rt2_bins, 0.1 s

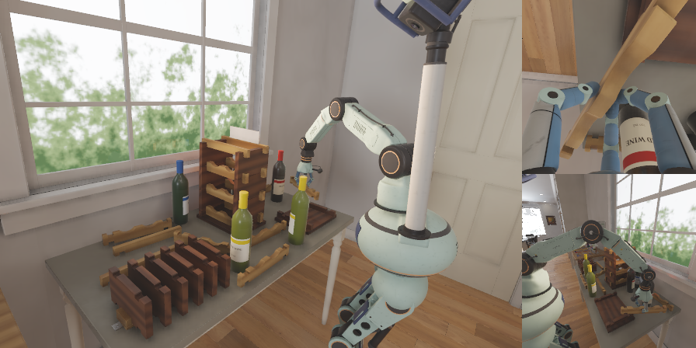R 448 -416 105, -1 -1 -100, 63 78 -1, 13, tips 0 -22 145, 6 9 141, -7 9 141. Base. Camera 13 1126 663, 40 -87 -30, -90 -44 7

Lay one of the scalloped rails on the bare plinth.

0 127 143 129 128 129 102 255 128 128 128 128 128 128 127 127 128 128 128 128
